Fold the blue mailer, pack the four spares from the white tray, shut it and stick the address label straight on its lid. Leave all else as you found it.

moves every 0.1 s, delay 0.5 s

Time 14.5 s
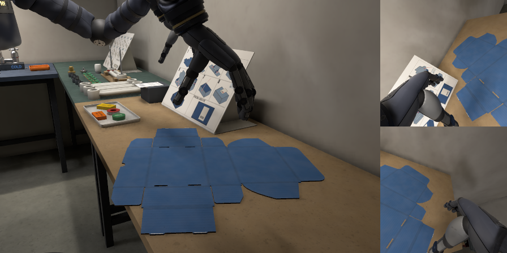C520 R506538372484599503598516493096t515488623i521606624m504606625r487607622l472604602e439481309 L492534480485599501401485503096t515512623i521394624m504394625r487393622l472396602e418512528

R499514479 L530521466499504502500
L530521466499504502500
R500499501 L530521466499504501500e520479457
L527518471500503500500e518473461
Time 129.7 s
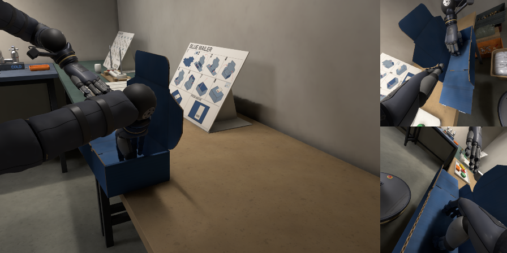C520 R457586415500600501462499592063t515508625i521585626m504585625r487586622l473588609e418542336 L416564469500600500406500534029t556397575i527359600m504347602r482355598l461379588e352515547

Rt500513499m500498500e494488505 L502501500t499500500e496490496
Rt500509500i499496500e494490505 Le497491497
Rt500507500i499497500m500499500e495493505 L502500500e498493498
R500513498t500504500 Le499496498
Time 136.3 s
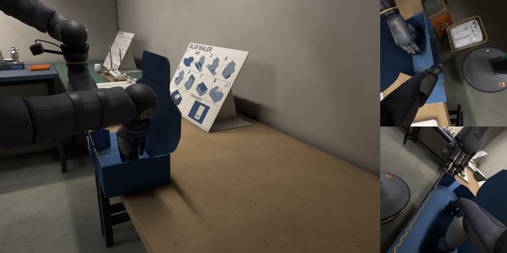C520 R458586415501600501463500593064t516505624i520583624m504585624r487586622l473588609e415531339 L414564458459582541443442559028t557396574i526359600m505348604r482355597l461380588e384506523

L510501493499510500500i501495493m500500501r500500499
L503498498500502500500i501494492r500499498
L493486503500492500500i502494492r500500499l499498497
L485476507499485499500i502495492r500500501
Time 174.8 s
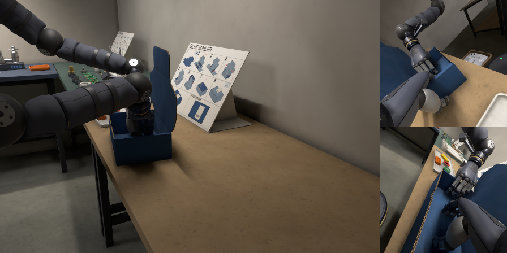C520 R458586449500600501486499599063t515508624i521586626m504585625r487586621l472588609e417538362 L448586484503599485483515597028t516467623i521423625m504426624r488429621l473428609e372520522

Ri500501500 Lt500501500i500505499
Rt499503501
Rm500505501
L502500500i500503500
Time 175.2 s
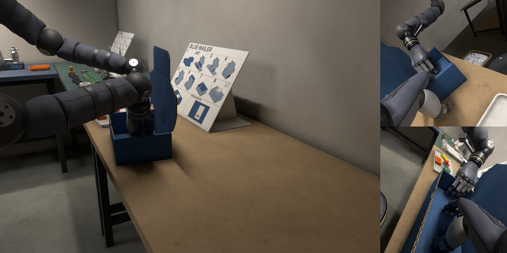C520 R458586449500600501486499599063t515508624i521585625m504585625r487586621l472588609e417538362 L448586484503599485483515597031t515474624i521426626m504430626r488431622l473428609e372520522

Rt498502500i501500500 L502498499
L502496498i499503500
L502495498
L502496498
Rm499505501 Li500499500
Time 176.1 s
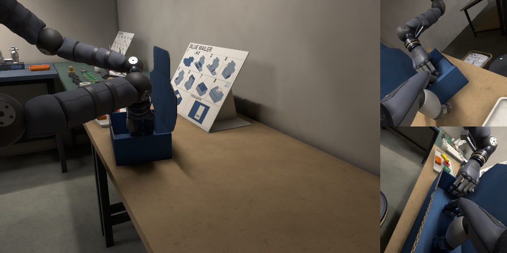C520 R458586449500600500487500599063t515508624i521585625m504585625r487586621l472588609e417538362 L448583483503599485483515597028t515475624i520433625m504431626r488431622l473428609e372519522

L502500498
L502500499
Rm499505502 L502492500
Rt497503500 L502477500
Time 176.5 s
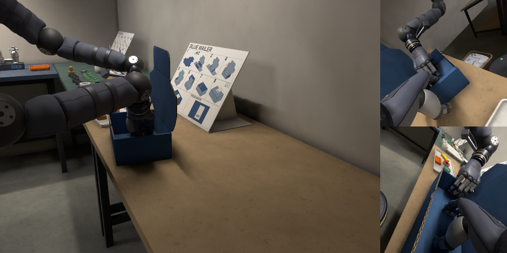C520 R458586449500600500487500599063t515508624i521585625m504585625r487586621l472588609e417538362 L449583482503599485483515597029t515475624i521432625m504431626r488431622l473428609e372519522

L502466501
L501463501
L498469502502498501500
L493480504506493502500
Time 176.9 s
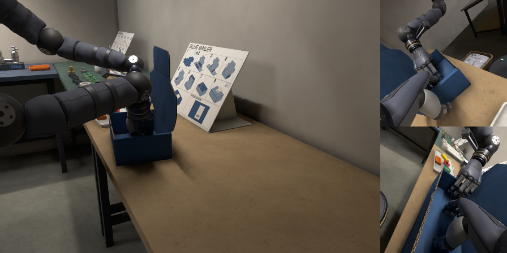C520 R458586449500600500487500599063t515508624i521585625m504585625r487586621l472588609e417538362 L449581482503599485483515597029t515475624i521432625m504431626r488431622l473428609e372519522

L488490506509490503500
L486496506509488503500
L490498504507491502500
L496500502503496501500
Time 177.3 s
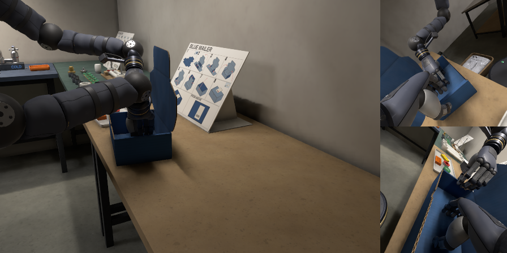C520 R457586448500600501487499599063t515508624i521585625m504585625r487586621l472588609e417538362 L448566482503599486482514597029t515475624i521432625m504431626r488431622l473428609e370514529

hold
Rm500506501
hold
hold
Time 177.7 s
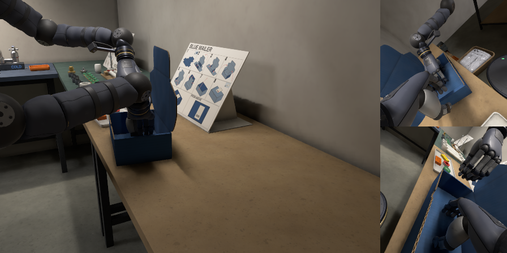C520 R457586448500600501487499599063t515508624i521585625m504585625r487586621l472588609e417538362 L442563484501600499467501594029t515475624i521432625m504431626r488431622l473428609e364512535

hold
L503502501
L504503502
hold
L502501501
hold
L502502501
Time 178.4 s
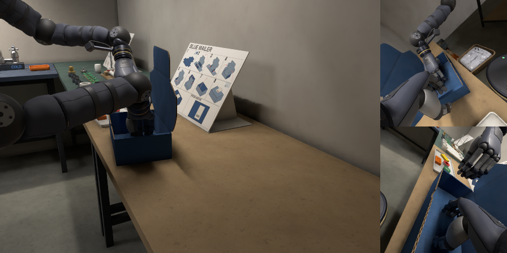C520 R457586448500600501487499599063t515508624i521585625m504586625r487586621l472588609e417538362 L442563484501600500466500594029t515475624i521432625m504431626r488431622l473428609e364512535

L502508502
L502515503
L502516504
Rt498502500 L502514504
L501513505
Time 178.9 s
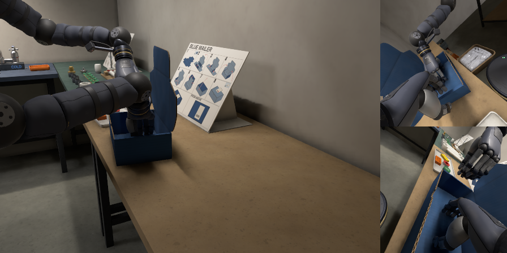C520 R458586448500600501487499599063t515508624i521585625m504586625r487586621l472588609e417538362 L443563485501600500466501594029t515475624i521432625m504431626r488431622l473428609e364512535

L500517506i500499501
L500518507i500498501m499499500
Rm501504501
hold
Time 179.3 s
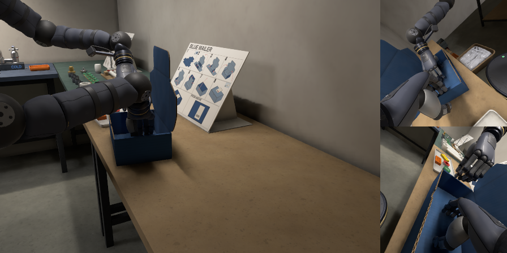C520 R458586448500600501487499599063t515508624i521585625m504586625r487586621l472588609e417538362 L443567485501600499466501594028t515475624i521432625m504432626r488431622l473428609e363513534

Rt499500500m501503501 L500515505i500498501
L501505502
L503495500
R501512499499499501500 L511494501i500499501
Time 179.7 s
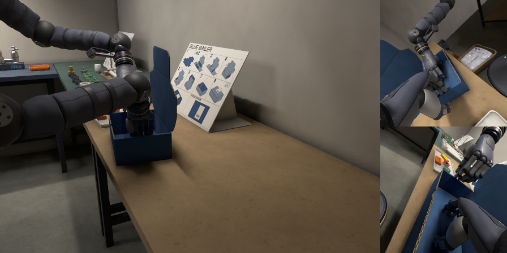C520 R457586448501600501487499599062t514509624i521585625m503587625r487586621l472588609e417538362 L443568485502600497466503594028t515475624i521432625m504432625r488431622l473428609e363513534

Rt498501501 L517497503
R500511498t497502501 L513506505i500501500
L505512505
Rm499504502 L501514505
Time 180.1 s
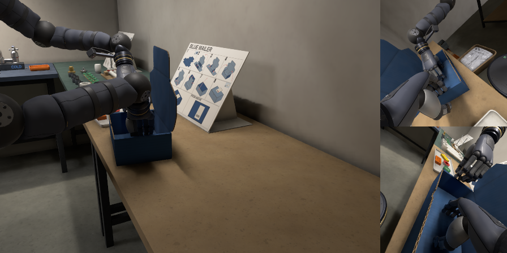C520 R458586448501600501487499599063t515508624i521585625m504586625r487586621l472588609e417539362 L443568486501600498466502594029t515475624i521431625m504431625r488431622l473428609e363513534

L500517506
R500512499t497501500 L500518505i499501500
Lm501500500
L500517505503500502500
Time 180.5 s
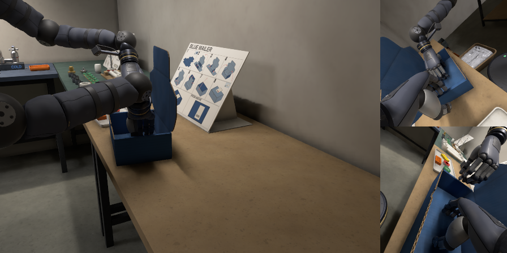C520 R458586449500600500486500599063t516508625i521585625m505586625r487586621l472588609e417538362 L447567487500600499466501594029t515475624i521431626m503431625r488431622l473428609e367512532

Rt498500500 L500515505
L500508503i499501501
Rm501504501 L501499501m500499501
Rt498500499 L502490500
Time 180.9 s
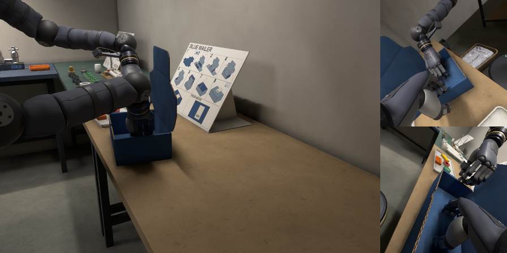C520 R457586448501600501487499599062t515509625i521585625m503586626r487586621l472588609e417538362 L447568487502600497466503594029t515475624i521431625m503432625r488431622l473428609e367513532

L503484499
Rm500505501 L502488499
hold
Rm500505501
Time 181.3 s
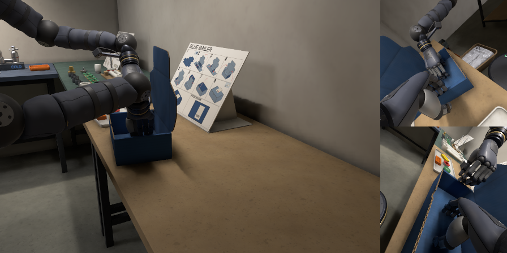C520 R457586448501600501486499599062t515508625i521585625m504585626r487586621l472588609e417538362 L447568487501600498466502594029t515475624i521431625m504432625r488431622l473428609e367513533

Rt496502500 Li501499500
Rm499505501 L501501503499499500500t500504501i501495500m500496500r500496500l500496500
L497498514494497497500t500513501i500487500m500488500r500487500l500490500
Rt496502501 L493496528488494494500t500519500i500481499m500482499r500483500l500482500
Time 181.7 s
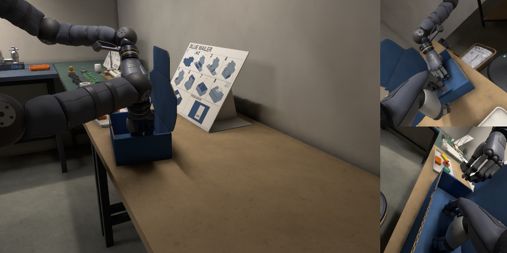C520 R458586449501600501486499599063t516507624i521585625m504585625r487586621l472588609e417538362 L447563487500600500466500594029t515475624i520432626m504431626r488431622l473428609e367511534

Ri499500501m499505502 L490496535485492493500r500486500
L490496536485492493500i500492500r500492500
L491496534485493493500i500498500m500497500
L492496533485493493500
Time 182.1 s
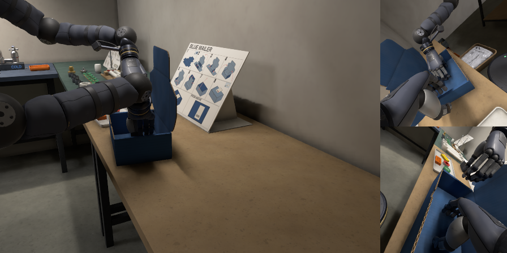C520 R458586448500600501486499599063t515508624i521586625m504586625r487586621l472588609e417538362 L447562489502600497464504593038t515479625i521427626m504427626r488426622l473424609e365511535

L494497533485493493500
Rm500506501 L500497534486493494500
L519499530490497496500
L538500525494501498500
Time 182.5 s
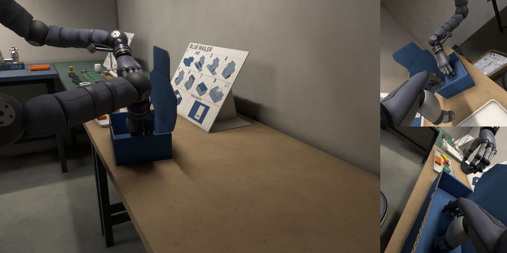C520 R457586449500600501486499599062t515508625i521585626m504585625r487586621l472588609e417538362 L442559502515596476456528585067t515494624i521412625m504412625r488412622l473411609e350513540

Ri500501499 L545501517498503499500
L541502512500503500500
Rt497502499m500506501 L537502507501503501500
Rm500506501 L535502494501503501500
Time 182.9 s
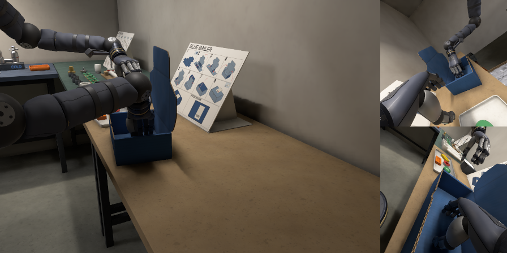C520 R457586449501600501486499599062t515508625i521585626m504585625r487586621l472588609e417538362 L443557516526588460453548574068t515495624i521412625m504412625r488412622l473411609e347515539

L532504479501503501500
L521505471501502500500
Rt496503500i500499501 L507504472
L493504483
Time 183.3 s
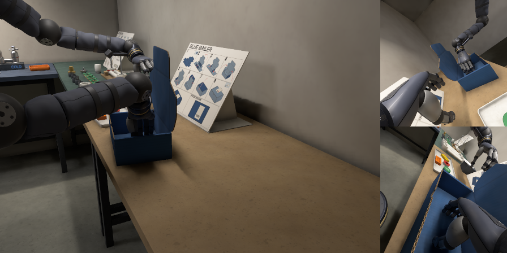C520 R458586449500600500486500599063t515508625i521586625m504586625r487586621l472588609e417538362 L459557521525586456457551575068t515495624i521412625m504412625r488412622l473411609e372509532

L485502494499499500500
L481502498499497500500
Ri501500500 L480502496499495500500
Rt496502501m499504502 L480503493498493500500
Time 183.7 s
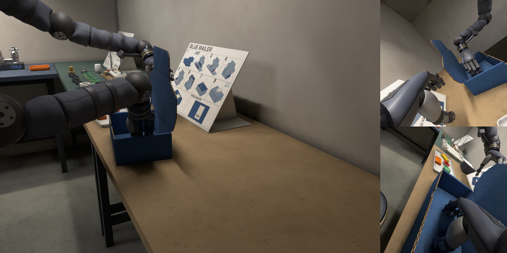C520 R458586448500600501486499599063t515508624i521586625m504587625r487586621l472588609e417538362 L468558510524587456460550577068t515495624i521412625m504412625r488412622l473411609e380508525

L480503490497492499500
L481503487497490498500e459517504
Rt496503500 L482504482498489498500e459516502
L484504476498488498500i501499500e461513500
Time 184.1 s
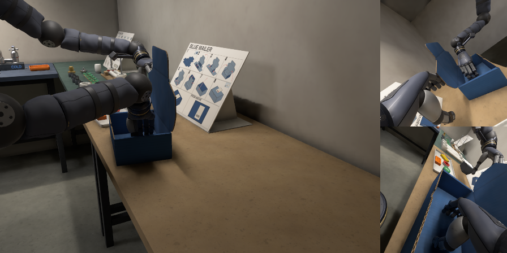C520 R458586448500600501487499599063t515508624i520585626m504587625r487586621l472588609e417538362 L460558507526586457457550575068t515495624i521412625m504412625r488412622l473411609e366515531

L487504470497487498500e465511498
L494502466497485498500i501497500e473510495
Rm500505501 L501502463498485498500i502496500
Rt496504500 L506501463498486497500
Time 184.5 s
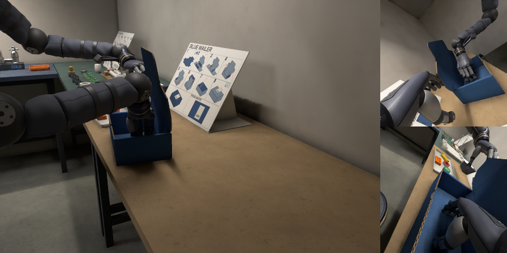C520 R457586449500600501486499599063t515507625i521585626m504585625r487586621l472588609e417538362 L452559502534584459447554566067t515495624i520413625m504412625r488412622l473411609e348521534

L509501464498487497500i502495500
L510502467498489498500e505507492
Rt496504499 L510502469498491498500i500499500e500523473
L508503478499493499500i499502500e495528465
